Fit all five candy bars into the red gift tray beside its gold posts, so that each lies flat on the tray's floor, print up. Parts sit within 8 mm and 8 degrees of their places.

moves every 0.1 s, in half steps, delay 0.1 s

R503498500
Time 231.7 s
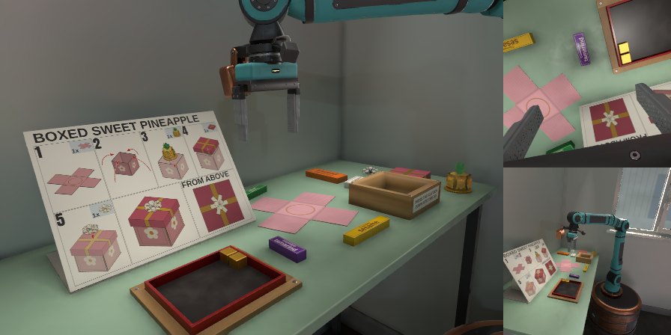C514 R507526407500600500420500440110

E504511
E513536
E524567
R503496500 E533590
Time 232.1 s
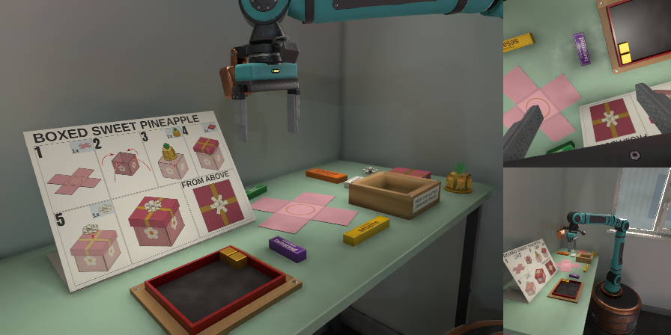C514 R507526407500600500420500440110

E534593
E527572
hold
hold
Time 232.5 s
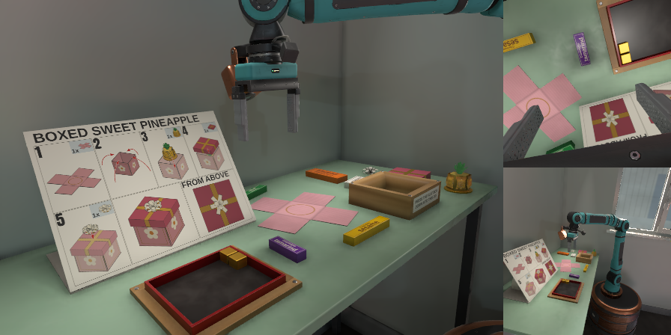C514 R507526407500600500420500440110

hold
hold
hold
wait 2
R505496496505500504500
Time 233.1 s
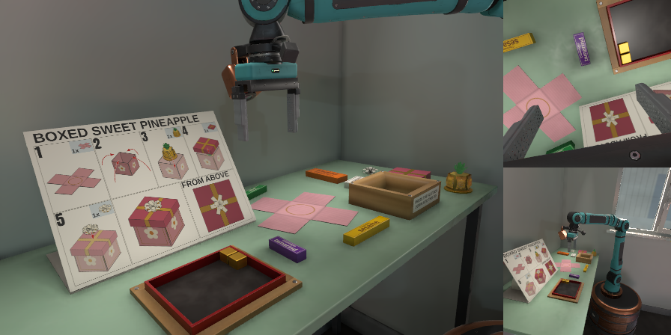C514 R507526407500600500420500440110

R508496493511500508500
R514508488522500517500
R519524484532500524500
R523546480543500532500
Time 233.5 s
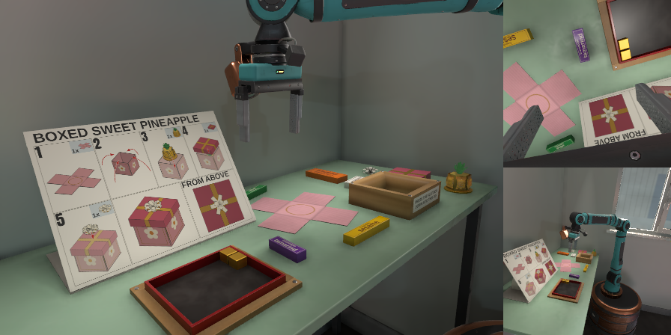C514 R508527406495600508420501440110

R526560475549500539500
R527578473552498541500
R527594473552498541500
R522610477544498535500
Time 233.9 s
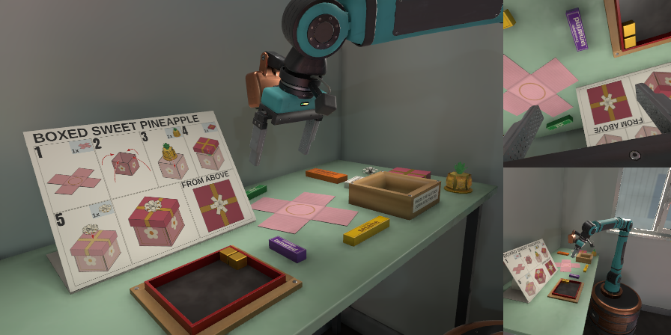C514 R512538402475591534420500441110

R518620483533498527500
R510614490520500517500
R508600496511500508500
R504576498
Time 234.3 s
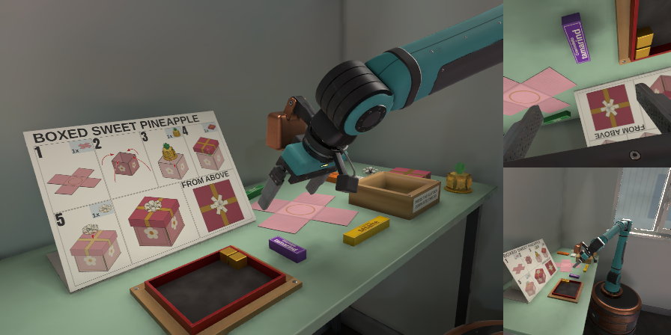C514 R514557399463578550420500440110

R503554500
R502530501
hold
hold
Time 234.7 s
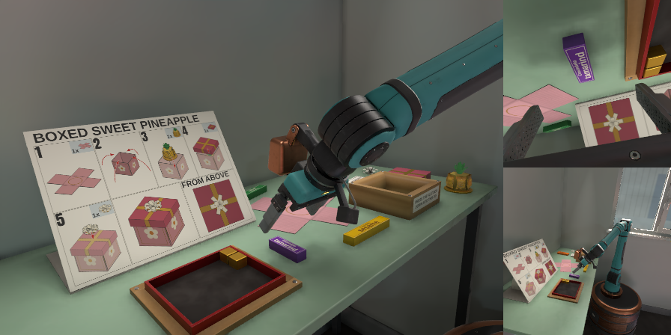C514 R514566399462577551420500440110

hold
R503498500
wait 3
R506494499502500501500
hold
hold
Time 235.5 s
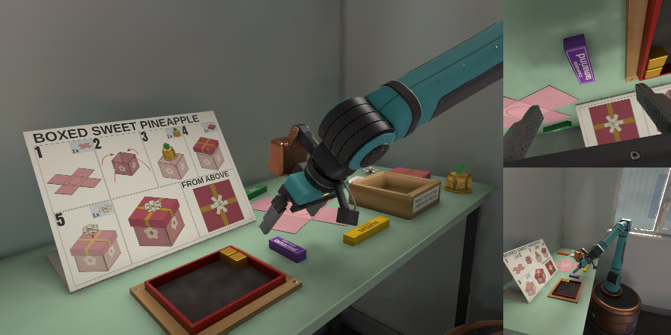C514 R514566399462577551420500440110

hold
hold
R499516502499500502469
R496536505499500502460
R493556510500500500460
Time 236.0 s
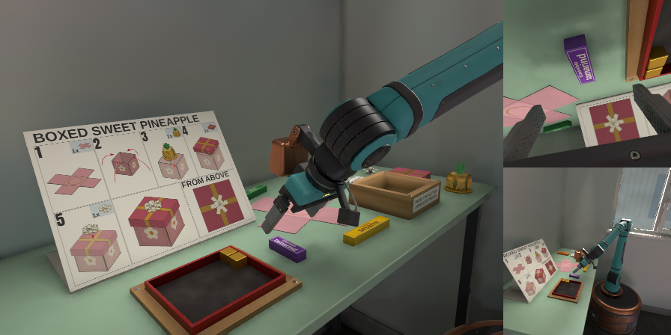C514 R514567399462577551420500440093

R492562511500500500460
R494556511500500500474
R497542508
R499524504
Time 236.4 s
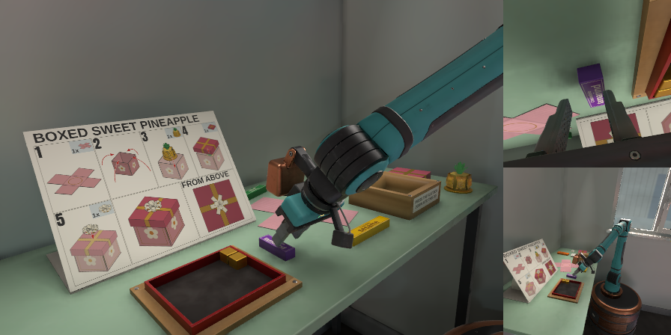C514 R513577401462577551420500440038

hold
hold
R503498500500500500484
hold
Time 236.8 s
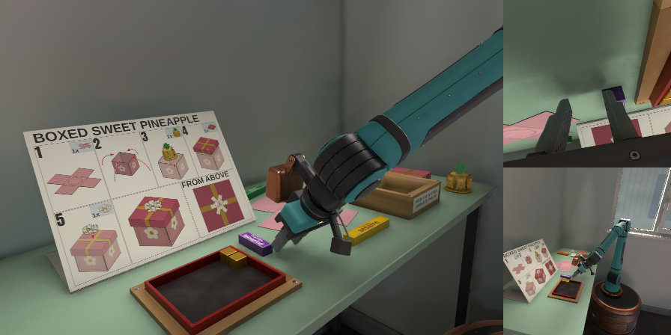C514 R513579402462577551420500440028

hold
hold
R501484498
R500466500500500500509
R493440502
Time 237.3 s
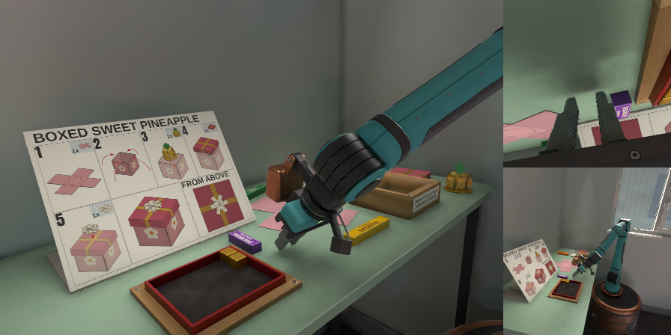C514 R513579402462577551420500440023

R480422507500498500508
R450424517502498501500
R421440528502496501509
R410464532503496502500
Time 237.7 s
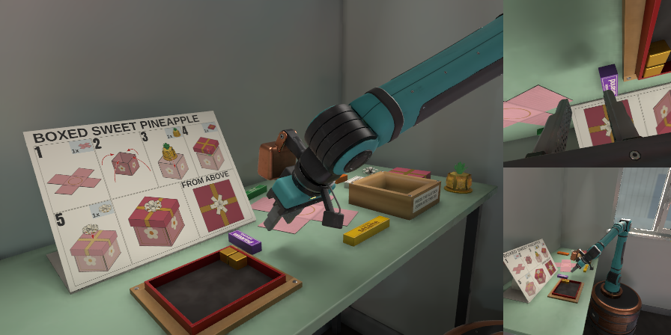C514 R508567403461577551420500439047

R419482531503496502508
R443496524
R465506518
R484506510
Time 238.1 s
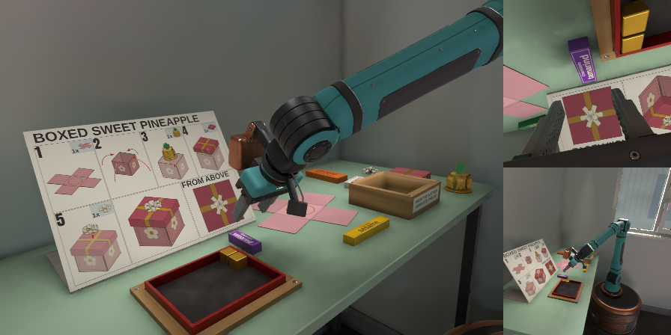C514 R495565408460576551422500438056

hold
hold
hold
R500516503499500502492
R497536508500500500484
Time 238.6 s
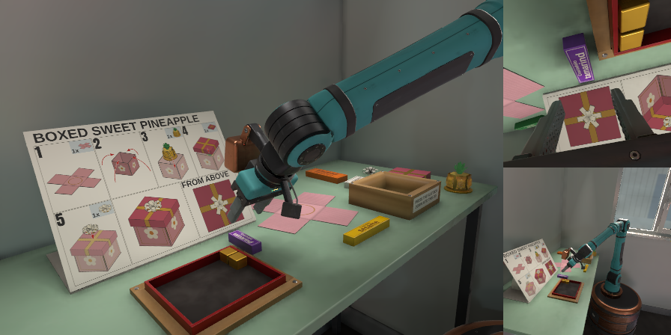C514 R493566409460576551422500438056

R494556511500500500500
R493562509
R494554508
R497542508
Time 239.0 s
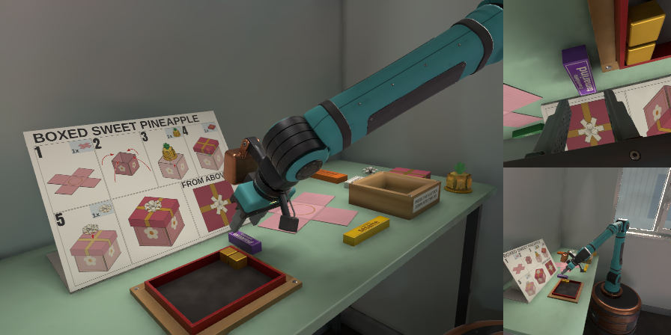C514 R492574410460576551422500438040

R499524504
R502510501500500500497
R503500500500500500497
R503498500500500500486
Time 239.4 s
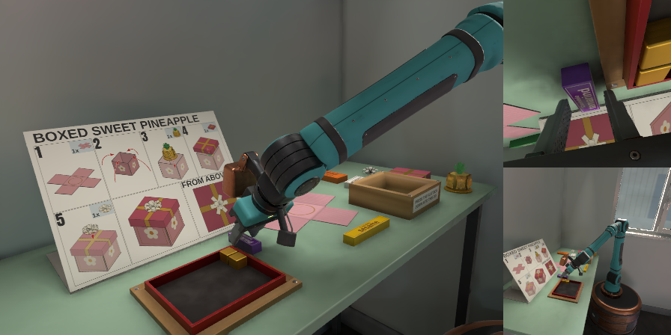C514 R491579411460576551422500438037

hold
hold
hold
R503480500500500500497
R499460494
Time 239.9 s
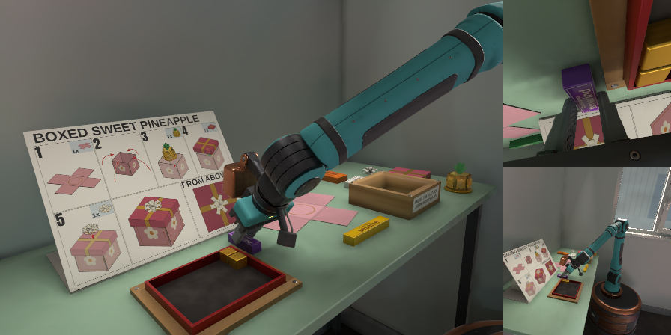C514 R491579411460576551422500438025

R484440472
R468434441499498502500
R445446405
R431464381499496502500
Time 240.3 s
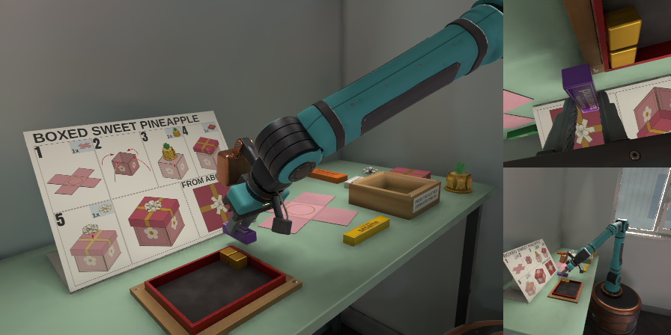C514 R488571406459576551422500438025

R423480366
R420490363499496502500
R428496376
R439502395499496502500
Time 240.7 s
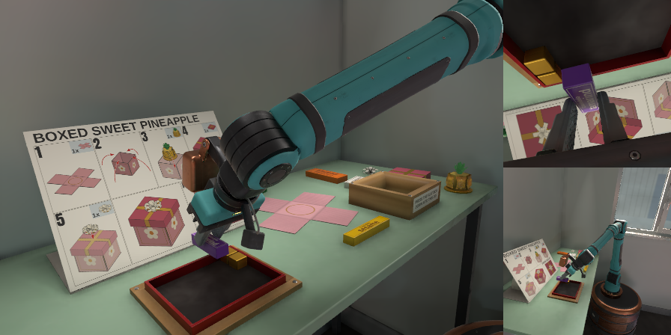C514 R475568385458576550423499436025

R458508426
R473512451
R488512474
hold
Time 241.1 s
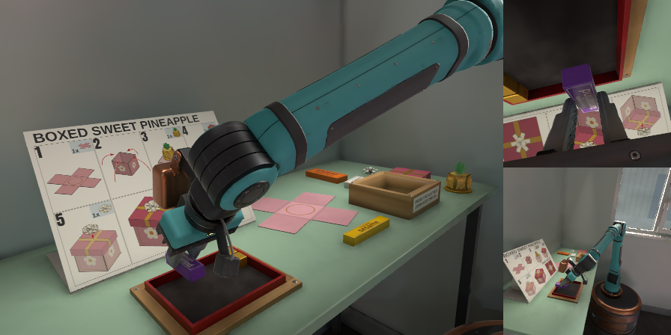C514 R468569373458576549424499435025

hold
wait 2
R503502500501500498500
R503510500
R503518500
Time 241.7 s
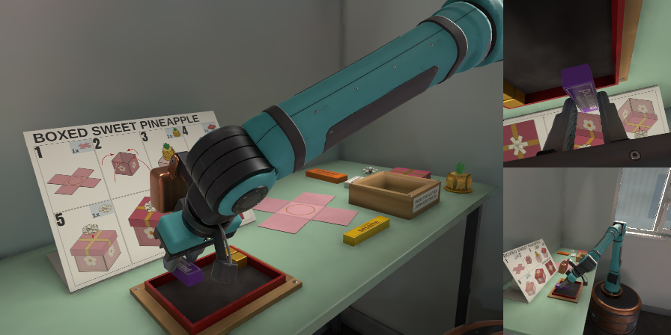C514 R467570371457576549424499435025

R503524500
R503526500
R503526500
R503522500
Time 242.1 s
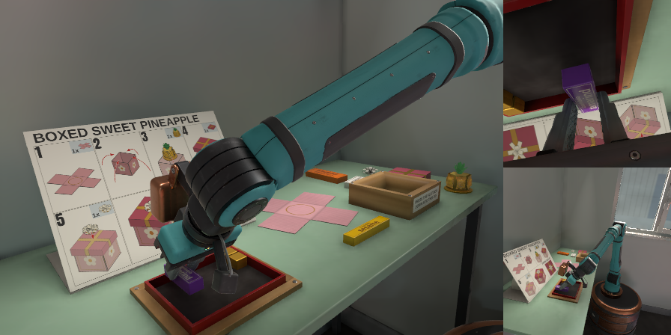C514 R467574371458576549424499435025

R503518500
hold
hold
hold
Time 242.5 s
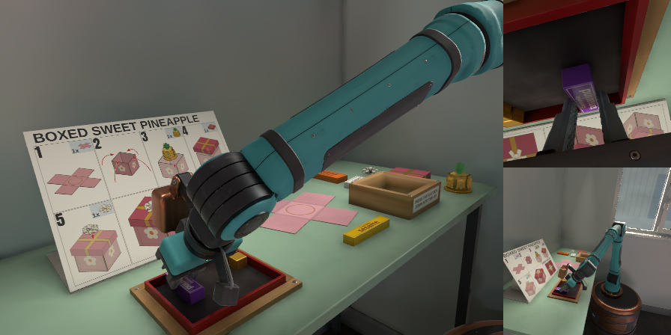C514 R467578371458576549424500435025

hold
R501498498500500500509
hold
hold
hold
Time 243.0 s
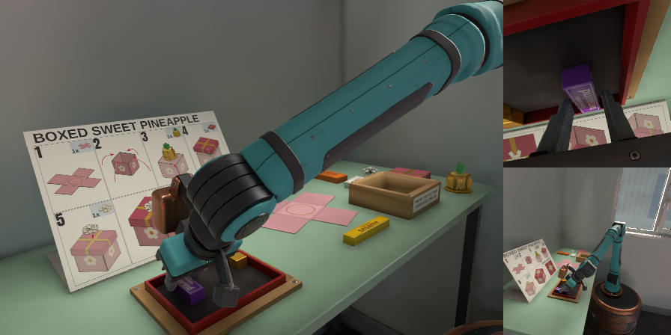C514 R467578371458576549424500435034

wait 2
R503480500
R508462506500500500512
R523450535
R545452570500500500513
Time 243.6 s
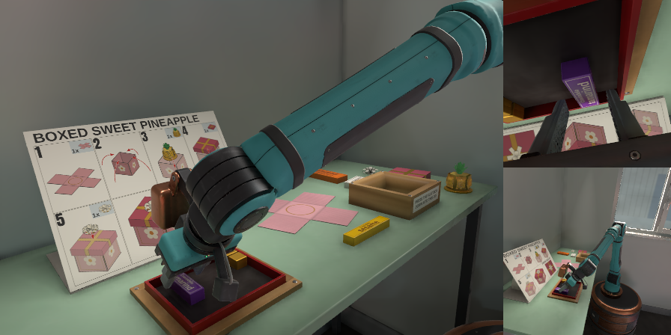C514 R467576371458576549424500435046

R566462604
R579472623500502500513
R584480632
R586486636500502500512
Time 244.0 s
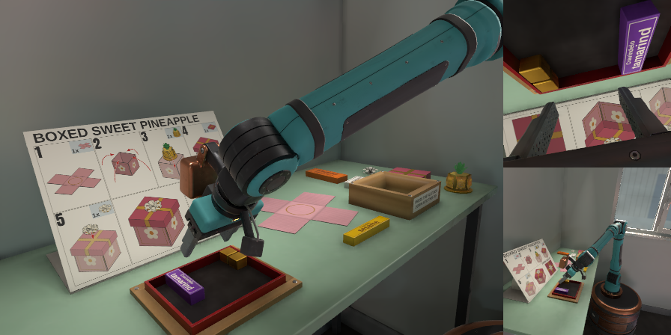C514 R476570386458576549424499435072

R587488636
R588490637
R588492637501502498500
R588492637
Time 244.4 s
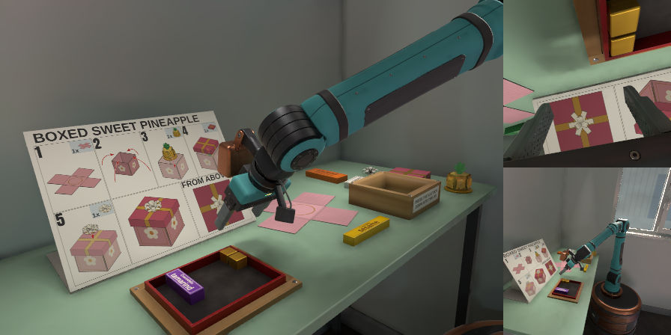C514 R491568411458577549423499436084

R589494637
R589492637
R588494638500502500500
R586494637
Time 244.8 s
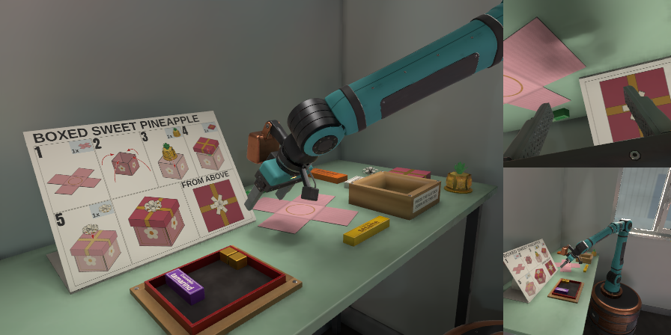C514 R506567434459577549423500436084

R587494637
R587494637
R588494638
R587494639501502498500
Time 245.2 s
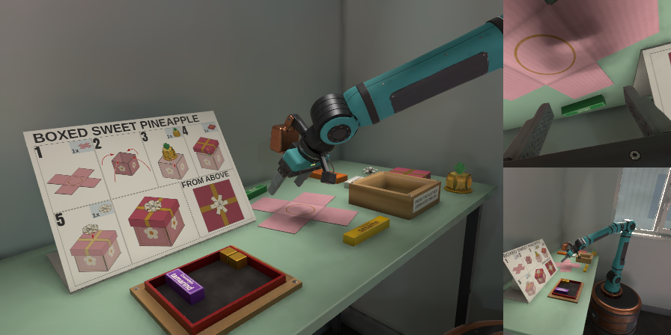C514 R519567456459577549423499436084

R587496639
R586496638
R586496638
R585496639502502501500
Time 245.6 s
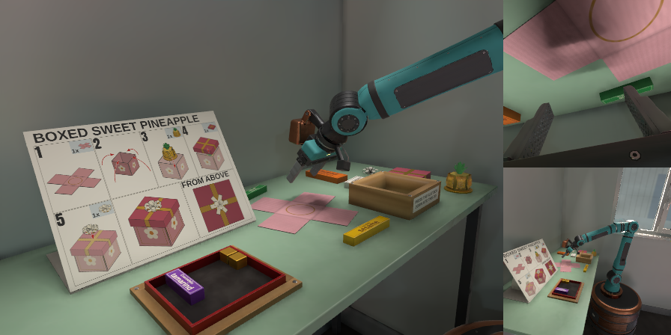C514 R532567476460577549423500437084

R585496639
R585498639501504498500
R584498641
R582500638
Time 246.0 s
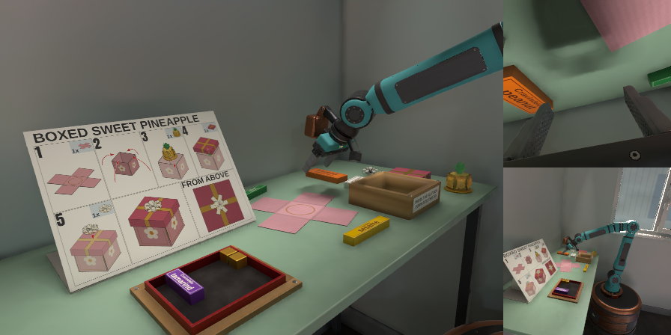C514 R545567499460577549422499437084

R572502624
R562504605
R543506578
R529506554
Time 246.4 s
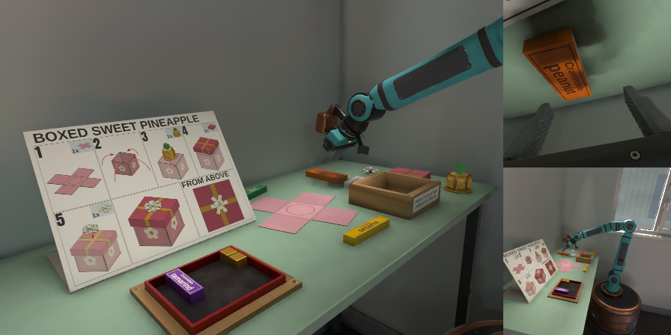C514 R559568522461577549422500438084

R515506530
hold
hold
hold
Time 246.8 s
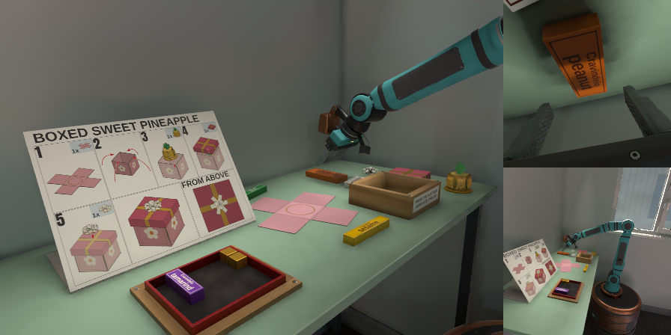C514 R561569527461577550421500438084

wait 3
R500496497
hold
hold
R498498499
hold
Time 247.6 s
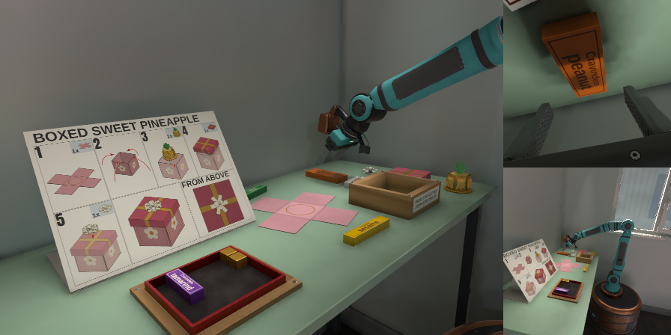C514 R561569527461577550421500438084

hold
hold
R497510500500500500492
R493526502500500500484
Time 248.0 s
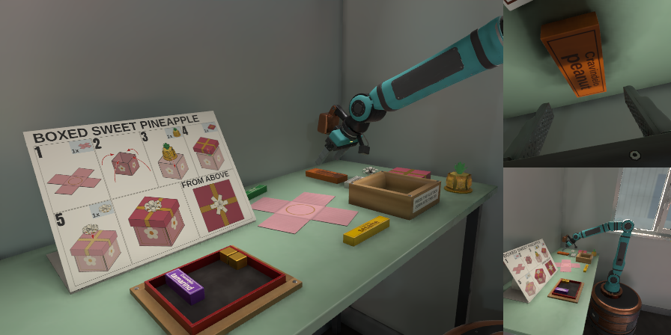C514 R561569527461577550421500438084

R491540505
R492546507
R492540507
R496530505
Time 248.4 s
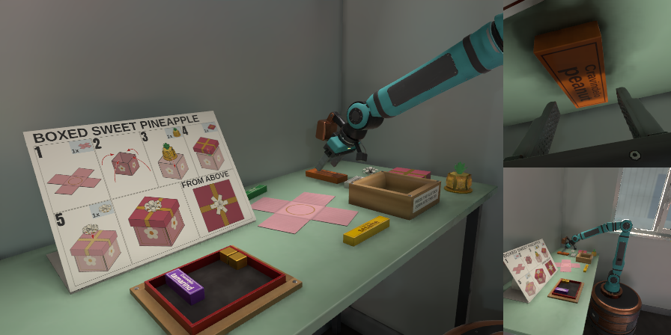C514 R559575528461577550421500438068

R498516503
R500508500500500500497
hold
R501500498500500500486
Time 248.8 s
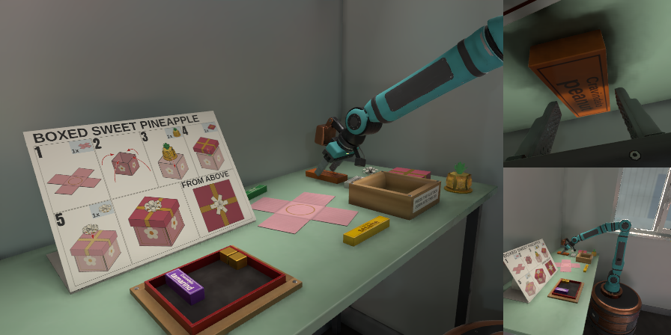C514 R559578529461577550421500438065

hold
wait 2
R501478498
R498460493
R484446462500490500500
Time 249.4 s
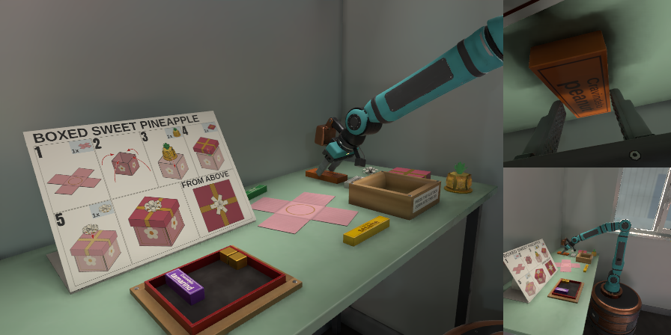C514 R559578529461578550421500438054

R467444426502478501500
R451454386502466501500
R437468361499460502500
R431480346499456501500
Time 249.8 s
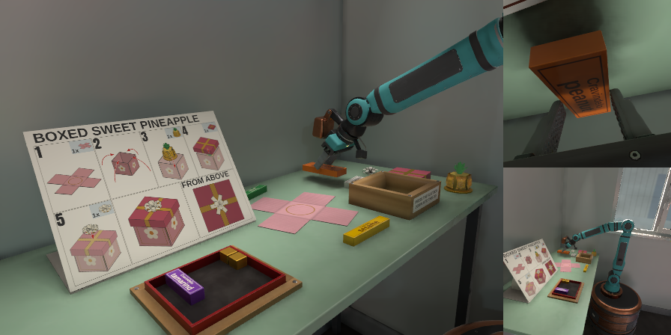C514 R554570519457577546428501431054

R429488342499454501500
R430492340500452500500
R430492338500452500500
R431494338498452501500
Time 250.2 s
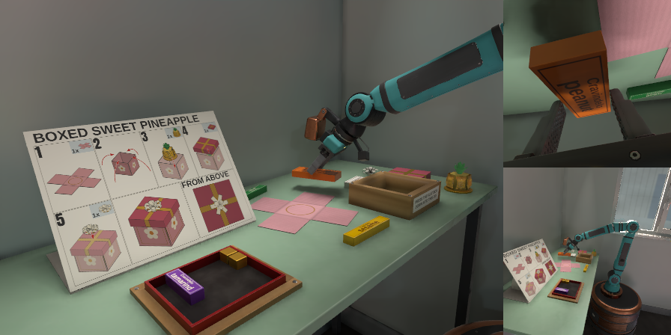C514 R544568498448577536444500417054

R431494337498452501500
R432494337498452501500
R432494338498452501500
R431494337499452502500
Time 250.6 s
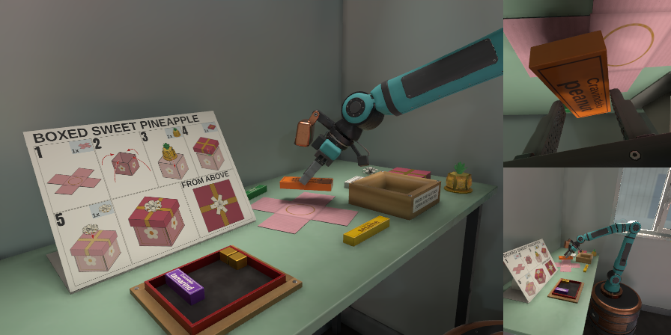C514 R531567468440578519471501404054

R433494335499452502500
R433494337498452502500
R434496336498452500500
R435496336498454500500
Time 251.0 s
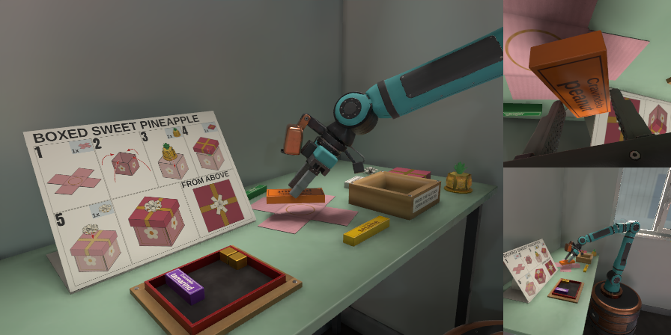C514 R522567445437577505493501400054

R436498336500454500500
R436498337500454502500
R435498337500454502500
R435498337498454501500
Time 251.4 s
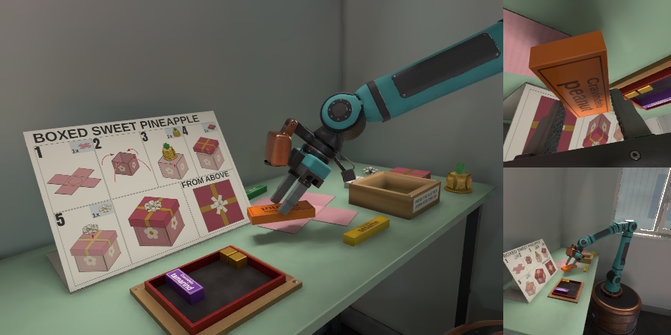C514 R509567416438578487522501403054

R438498337498454499500
R438500339498456499500
R440500344497458501500
R445502359497462501500
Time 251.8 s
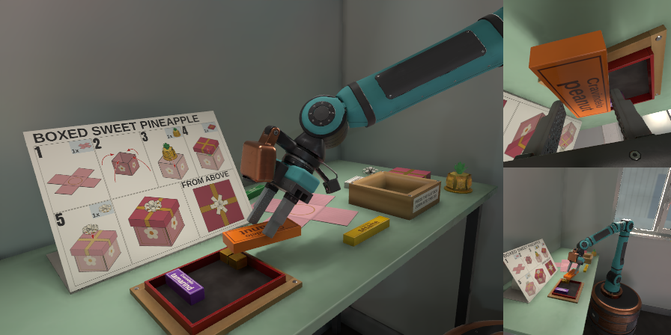C514 R499567389444578472546501411054

R453504379497468501500
R468508411499476502500
R480510440499484502500
R490508467
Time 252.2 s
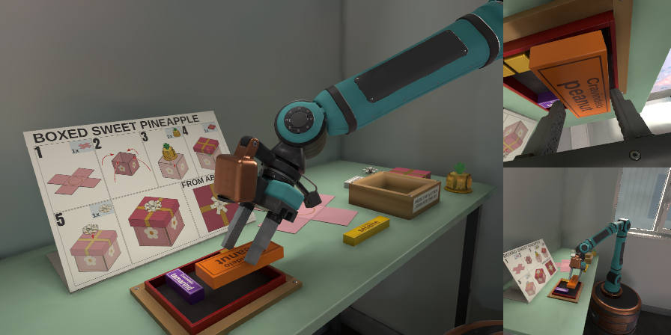C514 R490568369450578461562501421054

hold
R500498494
hold
hold
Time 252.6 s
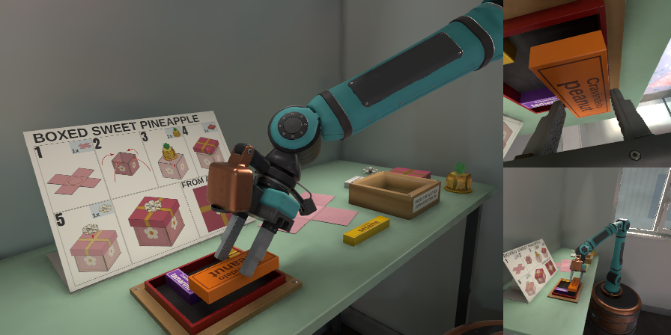C514 R489569365451577459565501424054

hold
hold
hold
R504496501
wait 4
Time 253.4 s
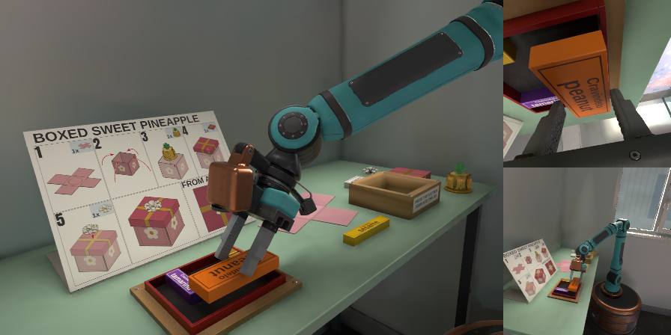C514 R489569365451577459565500424054

R503502500
R504508501
R503516503
R503520503
R503522500
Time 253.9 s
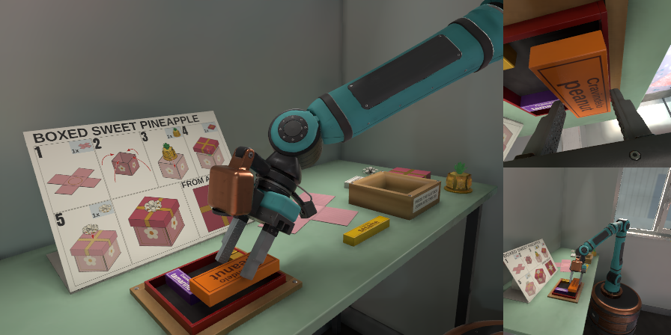C514 R489571365451577459565500424054

R503522500
R503520500
R503514500
R503508500
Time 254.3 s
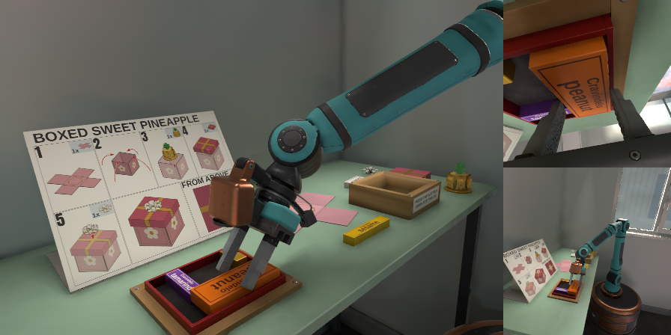C514 R489575365451577459565500424054

hold
hold
hold
R503496500500500500508
hold
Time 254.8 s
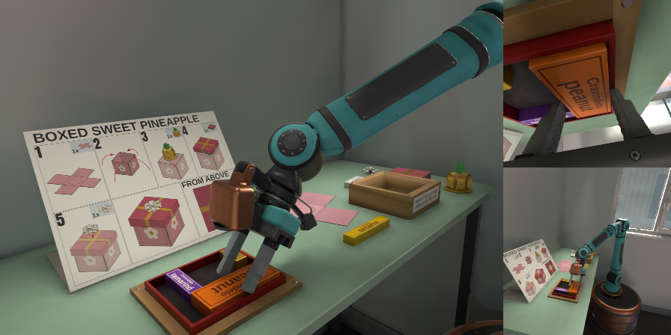C514 R489576365451577459565500424054

hold
hold
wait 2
R504482501
R510466506
